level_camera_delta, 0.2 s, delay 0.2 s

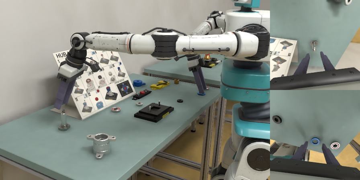R 364 501 1566, 33 93 -14, 37 0 93, 64. L -274 424 1123, -35 93 9, -25 0 -97, 48. Base. Camera 531, 1 31 95, 100 -2 0

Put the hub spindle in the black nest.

L500510500500500500500 B500500500
